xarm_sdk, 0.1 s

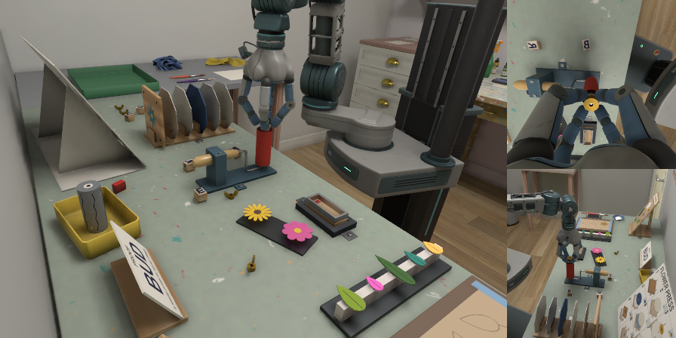R 439 114 139, 0 0 -100, -91 41 0, 24, tips 0 -22 158, 22 0 158, 0 21 159, -22 0 158. Camera 688 820 411, -27 -84 -48, -96 28 4
arm.set_servo_cartesian([438.7, 114.2, 139.2, -179.9, 0.1, -114.5])
arm.set_gripper_position(126)
arm.move_thumb(0.0, -22.2, 158.0)
arm.move_index(21.7, 0.0, 158.2)
arm.move_middle(0.0, 20.6, 158.5)
arm.move_ring(-21.6, 0.0, 158.0)

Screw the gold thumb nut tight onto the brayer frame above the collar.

arm.set_servo_cartesian([438.7, 113.6, 139.0, -179.9, 0.0, -144.7])
arm.set_gripper_position(33)
arm.move_thumb(0.0, -8.3, 151.1)
arm.move_index(2.5, 0.0, 147.6)
arm.move_middle(0.0, 2.6, 147.9)
arm.move_ring(-2.9, 0.0, 147.9)
